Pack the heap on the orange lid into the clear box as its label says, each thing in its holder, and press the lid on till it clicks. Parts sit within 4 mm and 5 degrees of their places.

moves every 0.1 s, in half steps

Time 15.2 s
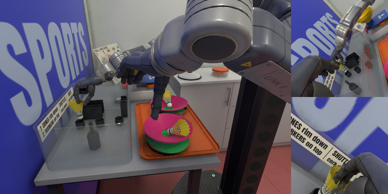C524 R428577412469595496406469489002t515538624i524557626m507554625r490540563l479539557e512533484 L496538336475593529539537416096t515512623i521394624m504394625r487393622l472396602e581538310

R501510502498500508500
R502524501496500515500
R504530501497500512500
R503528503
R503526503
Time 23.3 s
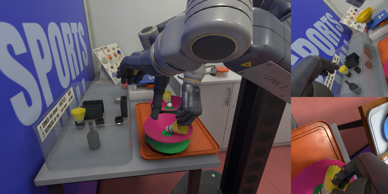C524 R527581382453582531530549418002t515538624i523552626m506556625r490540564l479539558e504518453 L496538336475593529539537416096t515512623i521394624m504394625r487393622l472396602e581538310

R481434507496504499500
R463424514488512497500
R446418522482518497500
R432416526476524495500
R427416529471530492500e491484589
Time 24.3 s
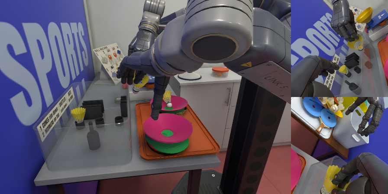C524 R490540394475597504484500401002t515538624i523552626m506556625r490541563l479539557e502512490 L496538336475593529539537416096t515512623i521394624m504394625r487393622l472396602e581538310

R404474552467542491500e538536565
R401496555469542493500e543544554
R405518556471540494500e546552542
R411538556474538495500e549556533
R418552555480536496500e548554522
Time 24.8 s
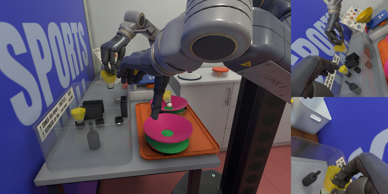C524 R464543408480597485447477418002t515538624i523552626m506557625r490541563l479539557e514524505 L496538336475593529539537416096t515512623i521394624m504394625r487393622l472396602e581538310

R422558553482534497500e544550513
R433564545484528499500e540546505
R448572537487522501500
R466576524494516500500
R484576512498508501500
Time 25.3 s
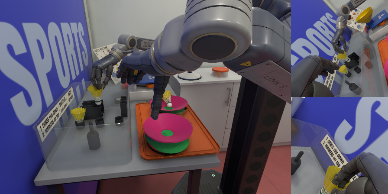C524 R448563418478595479431470435002t515538624i523552626m506557625r490541563l479539557e525537506 L496538337475593529539537416096t515512623i521394624m504394625r487393622l472396602e581538310

R496574505498504501500
R501574502
R502556501e512512493
R501524502
hold
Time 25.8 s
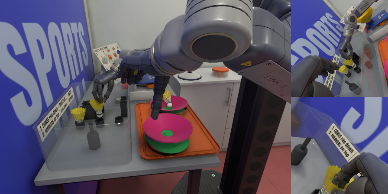C524 R448577418477595478430469436002t515538624i523552626m506557625r490541563l479539557e530543504 L496538336475593529539537416096t515512623i521394624m504394625r487393622l472396602e581538310

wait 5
R502498501
hold
hold
hold
Lr500502500
Li501500500m501500500r500520501l501508504
Li502500500r501551487l503537506
Li502500500m502500500r502561457l507561486
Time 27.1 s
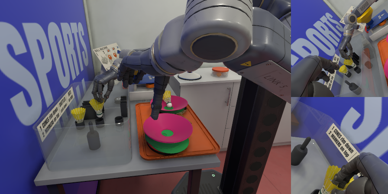C524 R448577418477595478430469436002t515538624i523552626m506557625r490541563l479539557e530543504 L496538336475593529539537416096t515512623i522395624m505394625r488420621l473410608e581538310

Lr502540448l506552460
Ll504524456
Lr501501488l500503472
Lr500500498l500500492
R501500502 Lr500500498l501500498
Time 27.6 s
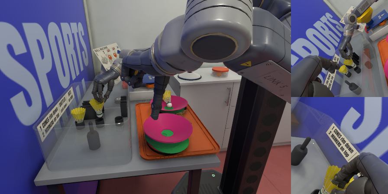C524 R448577418477595478430469436002t515538624i523552626m506557625r490541563l479539557e530543504 L496538336475593529539537416096t515512623i523394624m506394625r490460570l478461562e581538310

R500506506487498502500 Ll501500498
R499516510474498503500 Lr500500498l500500498
R499524510479500502500 Lr500500498l500500499
R502528507 Ll500499499
R503530503
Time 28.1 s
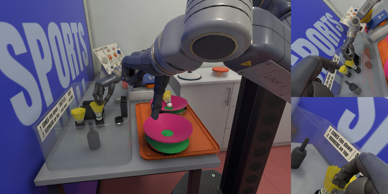C524 R447582419476591466431459440002t515538624i523552626m506557625r490541563l479539557e534545505 L496538337475593528539537416096t515512623i523394624m506394625r490460567l479461560e581538310

R502528501
R504524501
R504518501
R501510502
R502502501
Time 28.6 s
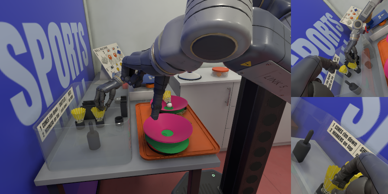C524 R447588419476591466431459440002t515538624i523552626m506557625r490541563l479539557e535545505 L496538336475593529539537416096t515512623i523394624m506394625r490460566l479461559e581538310

hold
hold
Rt501502500i500499500 Lt500492501i500511501m500508500
Rt500499500i500499500m500499500 Lt500488501i500515501m500512500
Rt500498500i500501500m500502500 Lt500487501i501513500m500512500
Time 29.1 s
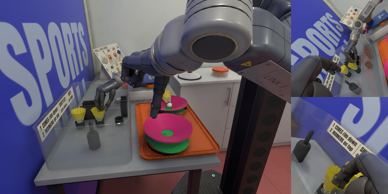C524 R447588419476591466431459440003t515537625i524553626m506556626r490541563l479539557e535545505 L496538336475593529539537416086t515505624i523405626m506401625r490460566l479461559e581538310

Rt500497500i500503500m500503500 Lt500488500i501511500m500512500
Rt500497500i500505500m500505500 Lt500487500i500512500m500512500
Rt500494500i500510500m500506500r500500501l500500501 Lt500488500i500512500m500512500
Rt500496500m500504500r500500502l500500502 Lt500488500i500512500m500512500
Lt500490500i500512500m500512500
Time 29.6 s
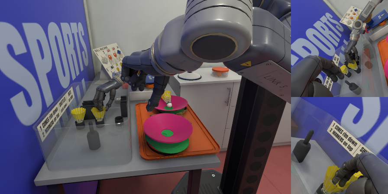C524 R447588419476591466431459440017t515531625i524562626m506563625r490541564l479539558e535545505 L496538336475593529539537416048t515486624i524424625m506421625r490460566l479461559e581538310

Rr500499501 Lt500491500i500505500m500512500
Rr500499501l500500501 Lt500491500i500506500m500505500
Lt500497500m500505500
Lt500496500i500503500
Lt500497499i500502499m500503499
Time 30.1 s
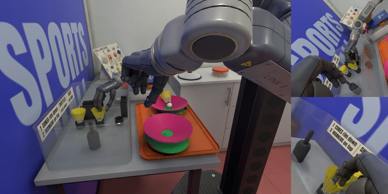C524 R447588419476591466431459440018t515531625i524564626m506563626r491540566l478539559e535545505 L496538336475593529539537416027t515475625i524434626m506433625r490460566l479461559e581538310

Lt501488497i499506498m500506498r500500498l500500498
R505490505 L504510524500506492500t500499500i500499500m500501500r500499500l500500501
R509472511 L508528567504512478500i500498501m500499501l500500501
R511454513 L509538598505518468500r500500501e466502503
R509440513 L510536609503522461500e451494498
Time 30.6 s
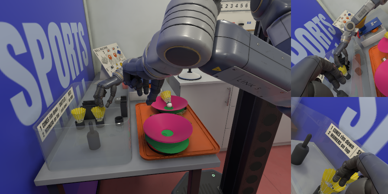C524 R449582421476591466431459440018t515531625i524564626m506563626r491540566l478539560e536545506 L498544349491594532537533413023t515472624i524434625m506434625r490460566l478461560e576539310

R507428510499498498500 L512532612499524458500e434488498
R504418509501494496500e471464527 L512530612498526458500e420484502
R499418525505486491500e458442536 L511528613493526460500e409480511
R498424549507476483500 L513528614486528463500e398476523
R499438575506468479500 L514526616480528467500e392472536
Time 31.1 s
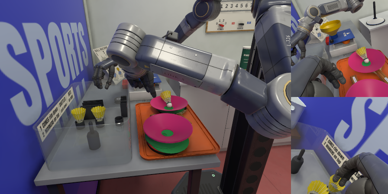C524 R449562427486593467435466432018t515531625i524564626m506564626r491540566l478539560e529534515 L502552380536590523524515404024t515473624i524434625m506434625r490460566l478461560e553534312

R500454594504460480500 L516524619474528474500e388470551
R502460602500458485500 L518524620471528483500e390466566
R503462605498458491500 L520524618469528491500e393464582
R508462604497462503500 L521524616466524496500e401462599
R513460601494466515500 L522524619466522503500e413462614
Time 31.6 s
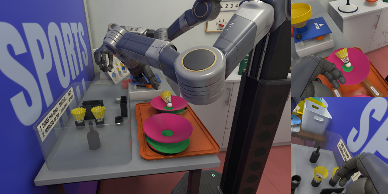C524 R450550455507594467462472412018t515531625i524564626m506564626r491540566l478539560e525522521 L507559411552584485498483401024t515473624i524434625m506434625r490460566l478461560e523524332

R517458601493470523500 L525524617469522508500e427460625
R519456599493474531500 L525524615469520512500e445462634
R522454596493480533500 L525522615473516515500e464466641
R523450594496484530500 L525524615477514516500e481466644
R519460570498488522500 L525526609481512515500e500472644
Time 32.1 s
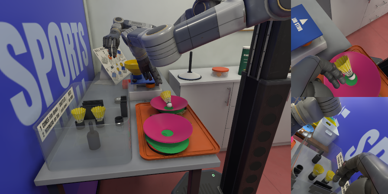C524 R454537482489592461492460409018t515531625i524564626m506564626r491540566l478539560e532519528 L512566443538579453485455412024t515473624i524434625m506434625r490460566l478461560e510514371

R510480530 L527528603484510514500e519478638
L529538575489508509500
L527550529496504505500
L521544498
L512520493
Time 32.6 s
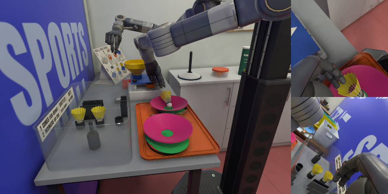C524 R455535486487591460496459409018t515531625i524564626m506564626r491540566l478539560e533518529 L518577458530577443484446418024t515473624i524434625m506434625r490460566l478461560e514514391

hold
hold
hold
hold
hold
